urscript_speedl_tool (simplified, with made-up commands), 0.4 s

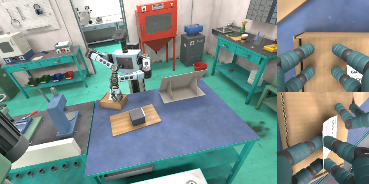R -354 803 1182, -17 82 -55, -23 -57 -79, 0, tips 18 -4 129, 19 6 130, -19 6 131, -19 -5 130. L -310 847 1069, -5 99 -16, -95 0 32, 22, tips 18 20 131, 19 -19 131, -19 -19 131, -19 20 131. Base. Camera 936, -8 58 81, 99 13 0

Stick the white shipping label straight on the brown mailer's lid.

right: speedl(in_tool([-0.001, 0.017, -0.014, 0.00, 0.00, 0.00]), a=5)
right: rq_move(254)
right: set_thumb([0.000, 0.000, 0.000])
right: set_index([0.000, 0.000, 0.000])
right: set_middle([0.000, 0.000, 0.000])
right: set_ring([0.000, 0.000, 0.000])
left: speedl(in_tool([0.000, 0.000, 0.000, 0.00, 0.00, 0.00]), a=5)
left: rq_move(203)
left: set_thumb([0.000, 0.000, 0.000])
left: set_index([0.000, 0.000, 0.000])
left: set_middle([0.000, 0.000, 0.000])
left: set_ring([0.000, 0.000, 0.000])
set_base([0.000, 0.000, 0.000])
